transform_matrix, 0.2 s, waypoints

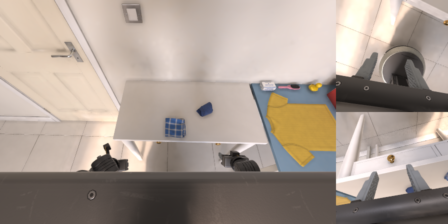R 311 -316 827, 50 -2 -87, 4 100 0, 60. L 252 239 862, 20 5 -98, 13 -99 -3, 59. Base. Head 0 60. Camera 117 0 1626, 50 0 -87, 0 -100 0
right matrix: -0.865 0.039 0.501 0.311 0.034 0.999 -0.018 -0.316 -0.501 0.001 -0.865 0.827; gripper: 0.060
left matrix: 0.971 0.129 0.203 0.252 0.121 -0.991 0.053 0.239 0.208 -0.027 -0.978 0.862; gripper: 0.059
base: 0.000 0.000 0.000
head: 0.000 1.046

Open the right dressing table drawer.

right matrix: -0.860 0.038 0.508 0.312 0.033 0.999 -0.019 -0.316 -0.509 0.001 -0.861 0.825
